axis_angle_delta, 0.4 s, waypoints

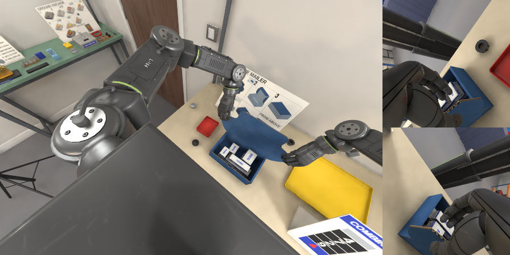R 504 -159 1070, 20 31 -93, -98 5 -19, 30, tips 12 18 105, 18 60 105, 3 61 105, -10 61 102, -23 63 92. L 504 168 1073, 21 -30 -93, 98 7 20, 30, tips 13 -18 104, 17 -61 106, 3 -60 105, -11 -61 102, -23 -63 92. Base. Head 42 60. Camera 105 44 1601, 37 33 -87, 67 -75 0

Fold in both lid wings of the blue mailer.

right position: 0.5 0.7 -2.1; rotation: -0.07 -0.97 -0.25 0.2; gripper: 3.0; thumb: 0.0 0.0 0.0; index: 0.0 0.0 0.0; middle: 0.0 0.0 0.0; ring: 0.0 0.0 0.0; little: 0.0 0.0 0.0
left position: 0.5 -0.6 -2.1; rotation: 0.25 -0.92 0.30 0.2; gripper: 3.0; thumb: 0.0 0.0 0.0; index: 0.0 0.0 -0.1; middle: 0.0 0.0 0.0; ring: 0.0 0.0 0.0
base: 0.0 0.0 0.0
head: -0.1 0.0
